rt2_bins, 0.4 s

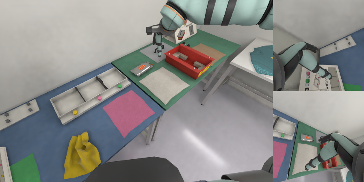R 556 -153 420, 0 0 -100, 100 0 0, 81, tips 13 -10 103, 18 89 104, 3 89 105. L 332 618 339, 1 0 -100, -50 -87 0, 81, tips 12 11 103, 18 -89 104, 4 -90 105. Base. Camera 72 -7 717, 63 -7 -77, -11 -99 0

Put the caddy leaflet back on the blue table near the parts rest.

0 128 128 128 128 128 128 0 128 128 128 128 128 128 128 128 128 118 132 128 126 129 137 6 128 119 129 128 132 129 128 132 128 128 128 128
